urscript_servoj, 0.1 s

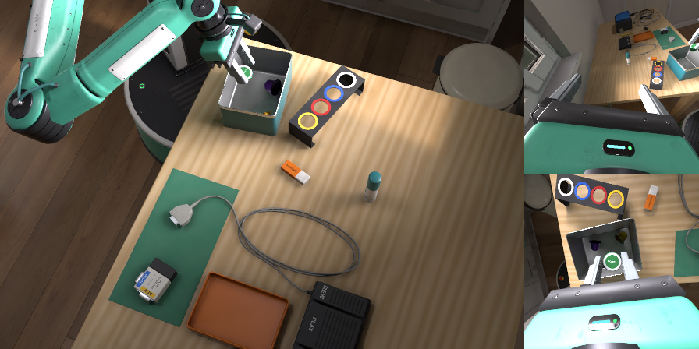R joints 71 40 -57 130 -104 99 40, 478 -110 943, 27 24 -93, 66 -75 0, 36. L joints 40 54 6 114 93 -80 143, 568 353 1136, 64 -67 -38, -76 -49 -43, 110. Torso joints 519. Camera 1146 -440 1973, -39 21 -90, 53 85 -4
servoj([1.2366, 0.6999, -1.0022, 2.2641, -1.8097, 1.7199, 0.6968]) # right
rq_move(172) # right
servoj([0.7018, 0.9404, 0.1074, 1.9855, 1.6268, -1.3876, 2.4880]) # left
rq_move(0) # left
set_torso([0.519])

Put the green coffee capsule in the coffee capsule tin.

servoj([1.2238, 0.7024, -1.0097, 2.2641, -1.8263, 1.7108, 0.6913]) # right
rq_move(186) # right
servoj([0.7027, 0.9406, 0.1067, 1.9857, 1.6266, -1.3877, 2.4886]) # left
